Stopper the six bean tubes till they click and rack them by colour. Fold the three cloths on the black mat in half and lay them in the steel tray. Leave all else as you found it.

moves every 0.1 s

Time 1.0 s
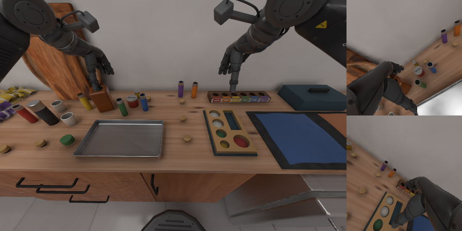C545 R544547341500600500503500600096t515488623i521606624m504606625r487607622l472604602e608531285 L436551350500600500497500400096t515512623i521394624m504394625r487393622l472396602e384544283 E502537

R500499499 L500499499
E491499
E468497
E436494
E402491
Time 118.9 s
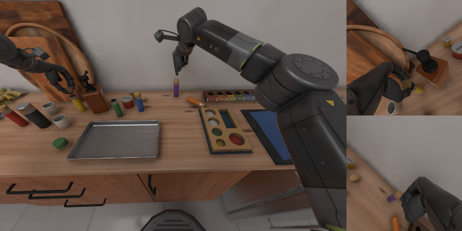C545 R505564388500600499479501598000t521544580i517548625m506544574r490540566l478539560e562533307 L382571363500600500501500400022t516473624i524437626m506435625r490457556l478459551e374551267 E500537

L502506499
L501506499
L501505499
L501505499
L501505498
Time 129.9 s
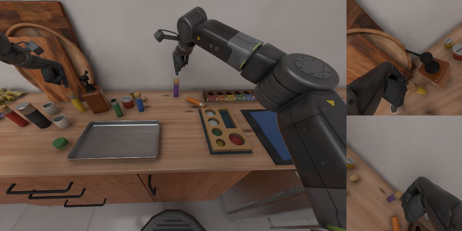C545 R505563388500600500479501598000t521544580i517548625m506544574r490540566l478539560e562533307 L381567363500600500501500400000t521456580i517451625m506457574r490460567l478462560e375550268 E500537

hold
Li500501500
hold
Li500501500
Lt499500508i499492502m500500504
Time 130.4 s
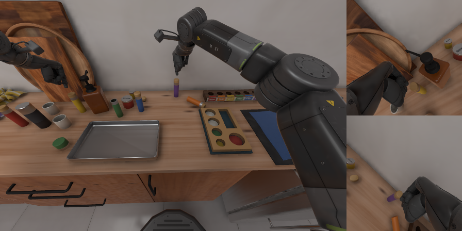C545 R505563388500600500479501598000t521544580i517548625m506544574r490540566l478539560e562533307 L381567363500600500501500400000t521456581i517452625m506457574r490460567l478462560e375550268 E500537

Lt498508529i500472504m499495522
Lt496532542i500456503m499477542l501499499
Lt495550532i504457499m500446543
Lt497545513i507467495m501449525
Lt498526500i505481496m501463507
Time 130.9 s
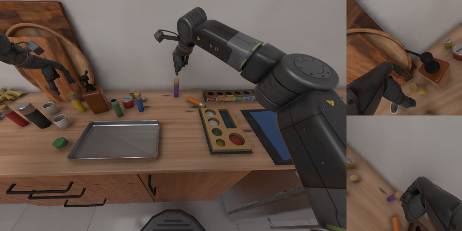C545 R505564388500600499479501598000t521544580i517548625m506544574r490540566l478539560e562533307 L381567363500600500501500400088t516506625i522402627m506404626r490460567l478461559e375550268 E500537

Lt499510498i503489497m501484500
hold
hold
hold
hold
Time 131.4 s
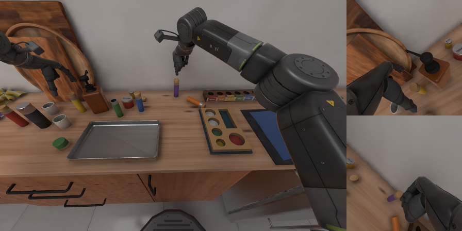C545 R505564388500600499479501598000t521544580i517548625m506544574r490540566l478539560e562533307 L381567363500600500501500400096t515512623i523395625m506394626r490460567l478461559e375550268 E500537

L501498494t500497501i500504501m500503500
L501497489t500492502i500509501m500509500
L502495482t500489501i501511500m500511500
L504494478500501500500t500488500m500511500
L505493472500502500500t500490499i500508499m500512500
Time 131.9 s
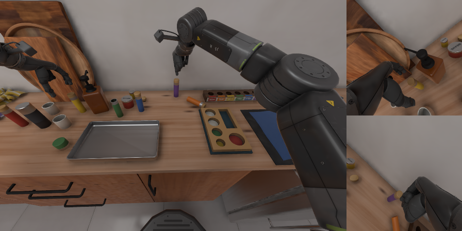C545 R505564388500600499479501598000t521544580i517548625m506544574r490540566l478539560e562533307 L382566356500600500500500400075t515498625i524408625m506407626r490460567l478461559e372551263 E500537

L507492470500502500500t500490500i500511500m500512500
L510491468500503500500t500488500i500512500m500512500
L513491468500504500500t500488500i500512500m500512500
L515493472499505500500t500491500i500505500m500505500
L517494478499505500500t500497500i500504500m500504500
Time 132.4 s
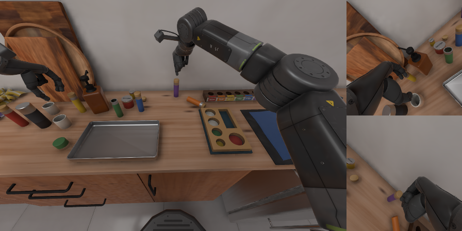C545 R505564388500600499479501598000t521544580i517548625m506544574r490540566l478539560e562533307 L387562343500600500494500400044t515483624i524424625m506424626r490460567l478461559e368551253 E500537

L521495486499506499500t500498500
L526495491500508499500t500498499i500503499m500503499r500499499e500497500
L532496494500510500500t500499500i500501500m500501500e501496503
L537496495500512500500i500499500
L541497495500514500500m500499500
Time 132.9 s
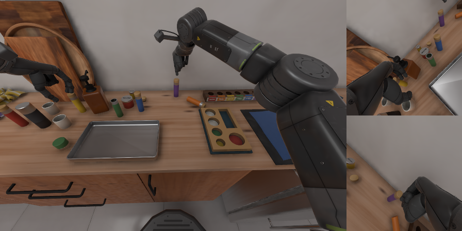C545 R505564388500600499479501598000t521544580i517548625m506544574r490540566l478539560e562533307 L401561339500600500479500402041t515481624i524426625m506426625r490460566l478461559e368550253 E500537

L543497496500515500500
L543498497500515500500
L540498498500514500500
L537499501500514500500
L535499504500514500500
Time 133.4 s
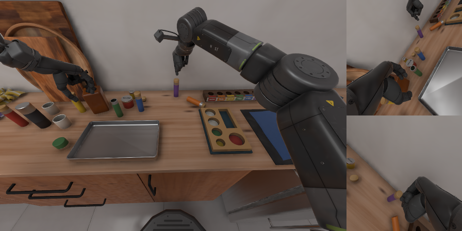C545 R505564388500600499479501598000t521544580i517548625m506544574r490540566l478539560e562533307 L420561339499600500455500410041t515481624i524425625m506425625r490459566l478461559e371550260 E500537

L533499510500514499500
L532500516500514499500
L532500521500515500500
L531501524500515500500e521496531
L530501527500514500500
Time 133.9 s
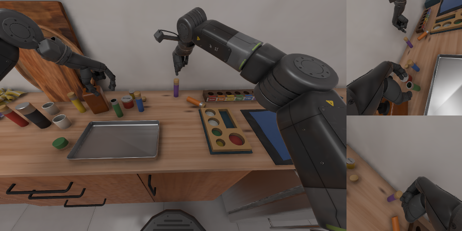C545 R505564388500600499479501598000t521544580i517548625m506544574r490540566l478539560e562533307 L435561348500600499435499424041t515481624i524425625m506425625r490459566l478461559e378550274 E500537

L528501529501513500500
L527502529501512500500
L525502529501512500500
L524502529500511500500
L523503530500510500500
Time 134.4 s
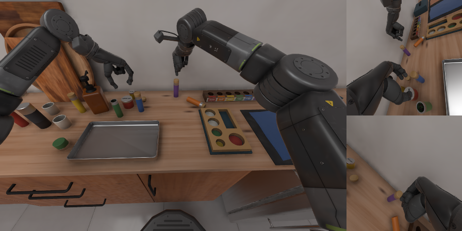C545 R505564388500600499479501598000t521544580i517548625m506544574r490540566l478539560e562533307 L447563363500600499421499439041t515481624i524425625m506425625r490459566l478461559e392549289 E500537

L522506532501509500500
L521508534501509500500
L520511534501508500500
L518513532501507500500
L513514524501505501500
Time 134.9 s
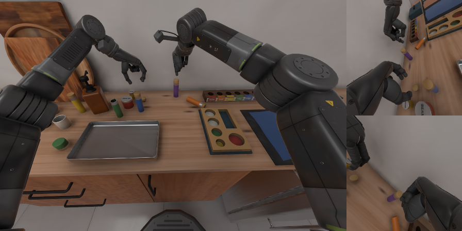C545 R505564388500600499479501598000t521544580i517548625m506544574r490540566l478539560e562533306 L456569380500600499413500450041t515481624i524425625m506425625r490459566l478461559e411547301 E500537

L508514516501503501500
L503515508
L501517504
L500518502500500500500
L501518501
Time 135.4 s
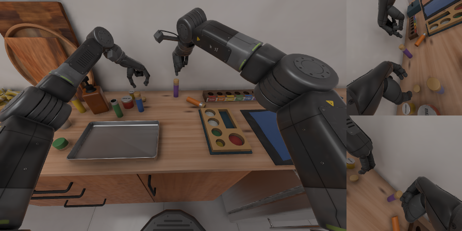C545 R505564388500600500479501598000t521544580i517548625m506544574r490540566l478539560e562533306 L457577384500600500412499452041t515481624i524425625m506425625r490459566l478461559e417550304 E500537

L501517500
L501515499
L500511498e497504499
L501508498
hold
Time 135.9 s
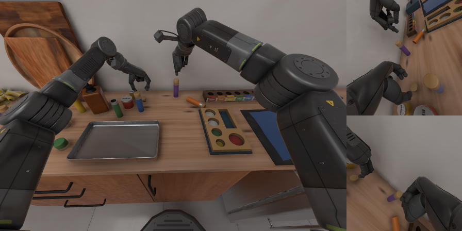C545 R505564388500600499479501598000t521544580i517548625m506544574r490540566l478539560e562533306 L457584384500600500412500452041t515481624i524425625m506425625r490459566l478461559e415553303 E500537

L501500499
hold
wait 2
L501501498
L501504498
L500508498
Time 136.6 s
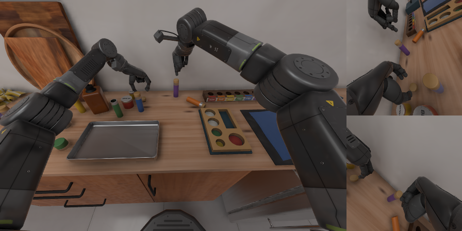C545 R505564388500600499479501598000t521544580i517548625m506544574r490540566l478539560e562533306 L457585384500600500412499452041t515481624i524425625m506425625r490459566l478461559e415554303 E500537

L500510499
L501511499
L501512498
L501511498
L500511498
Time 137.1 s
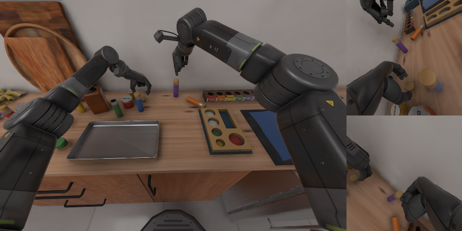C545 R505564388500600499479501598000t521544580i517548625m506544574r490540566l478539560e562533306 L457591384500600499412499452041t515481624i524425625m506425625r490459566l478461559e414557303 E500537

L501511499
L501512499
L501511499
L501510498
L501507498
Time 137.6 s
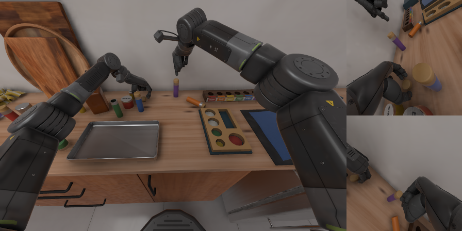C545 R505564388500600499479501598000t521544580i517548625m506544574r490540566l478539560e562533306 L457597384500600499412499452041t515481624i524425625m506425625r490459566l478461559e414561302 E500537

L501504498
L501501499
hold
hold
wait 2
Lt500495500i500504500m500505500
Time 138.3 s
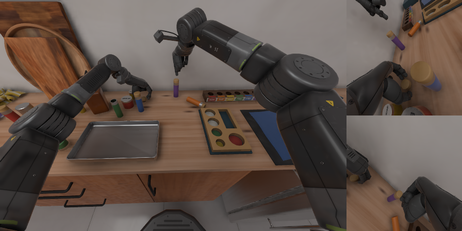C545 R505564388500600499479501598000t521544580i517548625m506544574r490540566l478539560e562533306 L457598384500600500412499452041t515481624i524425625m506425625r490459566l478461559e414561302 E500537

hold
Lt500495500i500504500m500505500
Lt500496500i500504500m500505500
Lt500496500i500504500m500505500
Lt500496500i500504500m500505500
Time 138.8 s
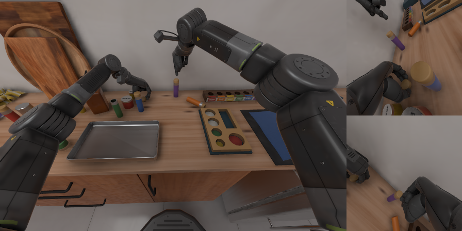C545 R505564388500600499479501598000t521544580i517548625m506544574r490540566l478539560e562533306 L457598384500600500412499452026t515474625i524432625m506434625r490459566l478461559e414561302 E500537

Lt500499500i500504500m500502500
Lt500501500i500504500m500499500
Li500504500
Li500505500
Lt500494499i500501500m500503499
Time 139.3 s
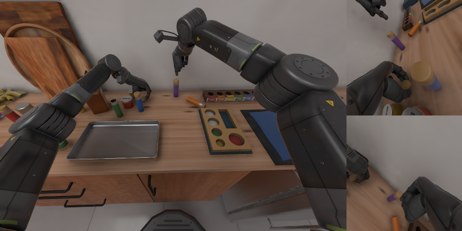C545 R505564388500600499479501598000t521544580i517548625m506544574r490540566l478539560e562533306 L457598384500600500412499452025t515476625i524437626m506433625r490459566l478461559e414561302 E500537

Lt501489498i499501499m500505499r500500498l501500498
Lt501491498m500504499r500500497
Lt501492498i499503499l501499497
Lt500491498i499505499m500505498r500500497
Lr500500497l501500498
Ll500500498
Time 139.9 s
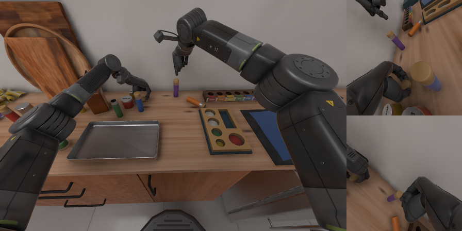C545 R505564388500600499479501598000t521544580i517548625m506544574r490540566l478539560e562533306 L457598384500600500412499452022t515473624i523436625m506434625r490460561l479460555e414561302 E500537

Lr500500497l500500498
L501495498l500500498
L501490498
L501483499r500499498l500499498
L500477499
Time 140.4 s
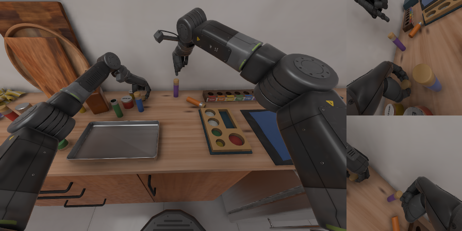C545 R505564388500600499479501598000t521544580i517548625m506544574r490540566l478539560e562533306 L457595384500600500412500452022t515473624i523436625m506435625r490460558l478460552e414560302 E500537

L501472499
L501469498r500499499l500499499
L501467498
L499467498
L498464496500499500500r500499499e503478500
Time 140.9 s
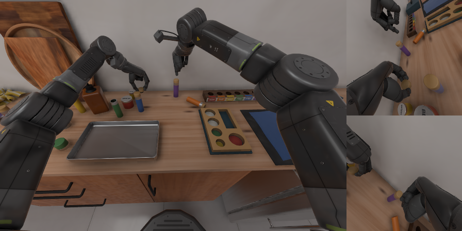C545 R505564388500600499479501598000t521544580i517548625m506544574r490540566l478539560e562533306 L457581384500600500412500452022t515473624i523436625m506435625r490458557l478458551e416553303 E500537

L496464494500497500500
L493467492500495500500
L491474490500494500500
L489484488500494500500
L489491487500493500500
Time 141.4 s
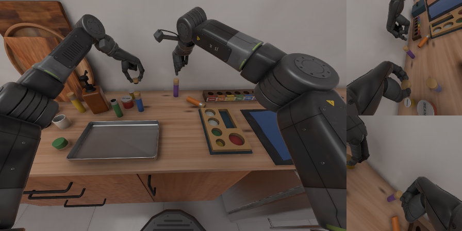C545 R505563388500600499479501598000t521544580i517548625m506544574r490540566l478539560e562533306 L453567380500600500416500446022t515473624i523436625m506435625r490457556l478458551e411546301 E500537

L488496484500492500500
L487497482500491500500
L484497478500489500500
L483497476500488500500t501489497i500505498m500506498
L481498473500487500500t501490497m500505498
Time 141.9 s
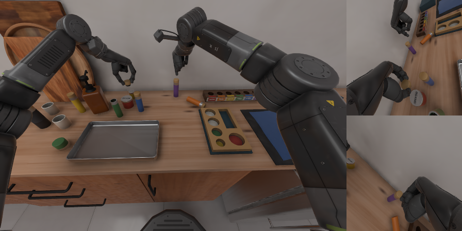C545 R505564388500600499479501598000t521544580i517548625m506544574r490540566l478539560e562533306 L446566372500600500426500432022t515473624i524437625m506435625r490457556l478458551e397548293 E500537

L481498472500486500500t501488497m500506498
L481498472500486500500t501487497i499506499e471500474
L482497473500486500500m499507498
L484498476499488500500i499506498
L487499479499490500500
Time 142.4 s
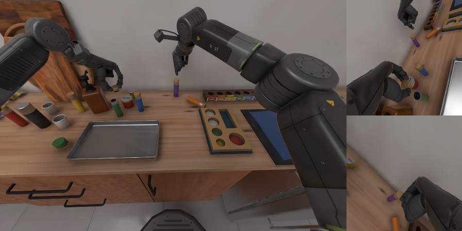C545 R505563388500600499479501598000t521544580i517548625m506544574r490540566l478539560e562533307 L437566359500600500444500417021t515472624i524437625m506435625r490457556l478458551e384549281 E500537

L491499484499493500500m500507497
L493499488500495500500t500491498i499504499m500505498
L497498493500497500500
hold
Li499504499
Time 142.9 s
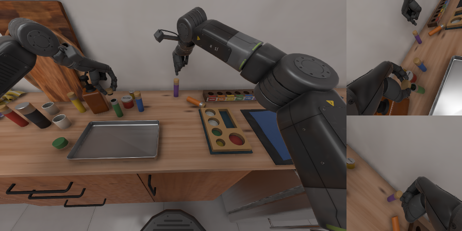C545 R505564388500600499479501598000t521544580i517548625m506544574r490540566l478539560e562533307 L434566354500600500451500413022t515473624i524437625m506435625r490457556l478458551e380549276 E500537

hold
hold
L501500499
L501501499
L501504499
L501505499
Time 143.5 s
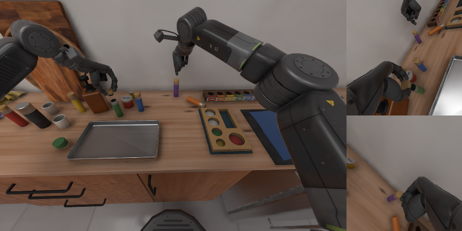C545 R505564388500600499479501598000t521544580i517548625m506544574r490540566l478539560e562533307 L434567354500600500451500413022t515473624i524437625m506435625r490457556l478458551e380550276 E500537

L501506499
L501505499
L501506499
L501506499
L501506499
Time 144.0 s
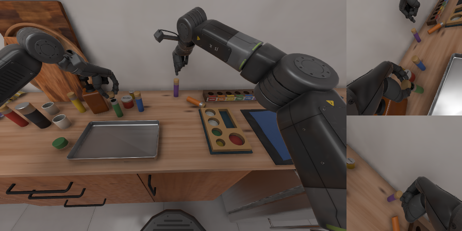C545 R505564388500600499479501598000t521544580i517548625m506544574r490540566l478539560e562533307 L434571354500600499451500413022t515473624i524437625m506435625r490457556l478458551e379551275 E500537

L501506499
L501506499
L501506498
L501506499
L501506499
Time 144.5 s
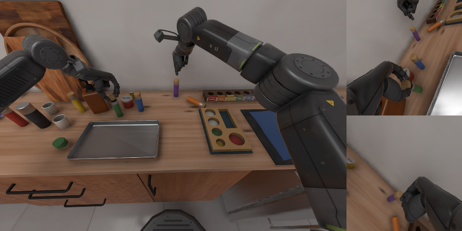C545 R505563388500600499479501598000t521544580i517548625m506544574r490540566l478539560e562533307 L434574354500600500451500413022t515473624i524437625m506435625r490457556l478458551e379553275 E500537

L501505499
L501504499
L502502499
L502501499
hold
hold
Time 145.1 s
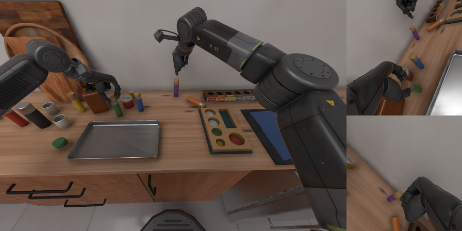C545 R505564388500600499479501598000t521544580i517548625m506544574r490540566l478539560e562533307 L434576355500600500451500413022t515473624i524437625m506435625r490457556l478458551e378554274 E500537

L501500499
Lt500489497i499505499m500506498
Lt500487497
Lt500486496i499506498
hold
L501499499t500493499i500503499m500503499
L501498499t501500500i500500501m500501500
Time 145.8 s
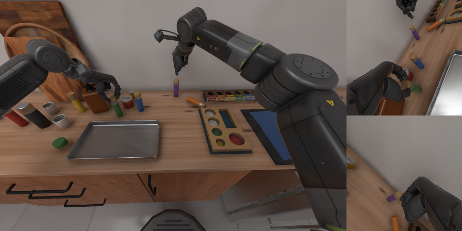C545 R505564388500600499479501598000t521544580i517548625m506544574r490540566l478539560e562533307 L434576354500600500451500413022t515473624i524437625m506435625r490457556l478458551e378554274 E500537

L501497499t500501500i500499500m500499500
Lt500501500i500498500m500498500
Lt500502500i500497500m500498500
L501497498t500503500i500497500m500497500
L501495498t500506500i500492500m500494500r500500503l500501503
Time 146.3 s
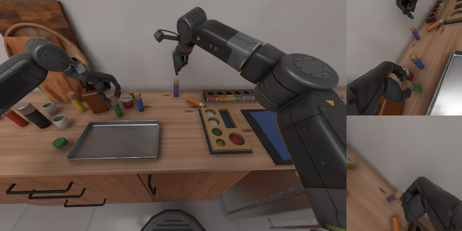C545 R505564388500600499479501598000t521544580i517548625m506544574r490540566l478539560e562533307 L434576354500600500451500413030t515477624i524433625m506431625r490457556l478458551e378554274 E500537

L501493499t500504500r500501504
L501490499r500503504l501502506
L501487499m501499500r500502505l501501503
L501484499r500501505l500500503
L501485499r500499503l500500502
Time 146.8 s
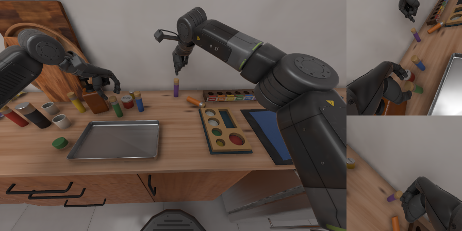C545 R505563388500600499479501598000t521544580i517548625m506544574r490540566l478539560e562533307 L434570354500600500451500413038t515480624i524427625m507427625r490460564l478460557e379552275 E500537

L501488499r500500502
L501491499r500500502
L501494499l500500501
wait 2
Ll501501501
hold
Li500499500
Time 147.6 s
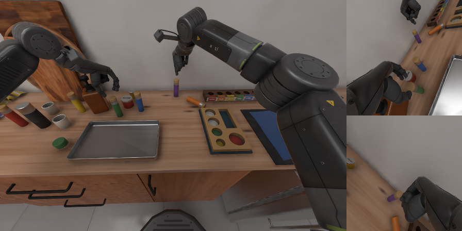C545 R505564388500600499479501598000t521544580i517548625m506544574r490540566l478539560e562533307 L434568354500600500451500413038t515480624i524427625m507427625r490460566l479461560e380551276 E500537

Lt515494500i501489500m500495501r500500501
Lt541473492i502468496m500478503r500502514l500501504
Lt551453477i502449486m499445495r496476546l496492529
Lt534440461i502447475m498433479r493425547l487458544
Lt503442457i501465477m498450475r493397510l478424523
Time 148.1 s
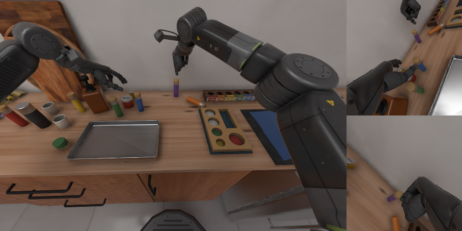C545 R505564388500600499479501598000t521544580i517548625m506544574r490540566l478539560e562533307 L434568354500600500451500413045t572424594i527366607m505361615r484410622l468437603e380551276 E500537

Lt487462471i500484486l485428494
Lt490486490i499498498m499496496r500476487l495466486
Lt496500502i496508508m499508507r500499499l500489491
Lt497514510i491538525m499546521r501521513l501504503
Lt488527513i491568527m500589503r504570511l506536514
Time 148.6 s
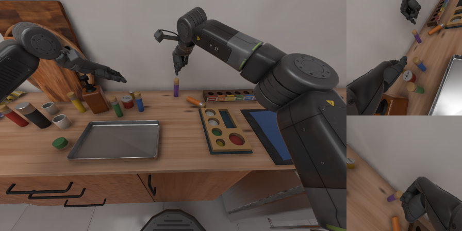C545 R505564388500600499479501598000t521544580i517548625m506544574r490540566l478539560e562533307 L434568354500600500451500413009t557407583i519383619m504383623r484376613l460386593e380551276 E500537

Lt476539507i495574515m502590464r506592476l515571498
Lt469542495i500554500m503553454r505567450l516567467
Lt477527493i501525496m502515468r502524456l504537458
Lt488515495i500508498r501503481l505509475
Lm500500495r501500494l503500494
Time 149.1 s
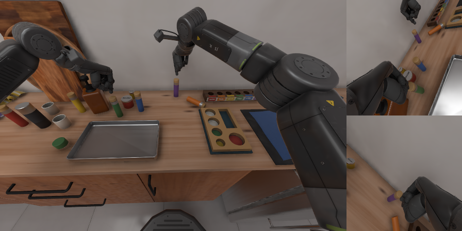C545 R505564388500600499479501598000t521544580i517548625m506544574r490540566l478539560e562533307 L434568354500600500451500413000t525454582i517450625m506457576r490460568l477462563e380551276 E500537

Lt498502499i500502499l501500497
Lt498502499r500500499l501499497
Lt497501499
hold
hold
L501500499
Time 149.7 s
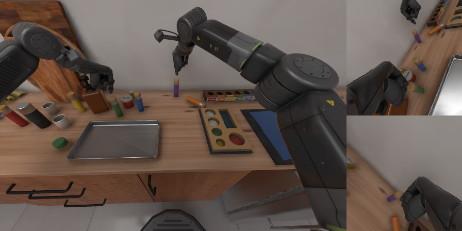C545 R505564388500600499479501598000t521544580i517548625m506544574r490540566l478539560e562533307 L434568354500600500451500413000t521455580i517452624m506456575r490460566l478461560e380551276 E500537

L500501499
L499503500
L499504500
L499505500
L500505499
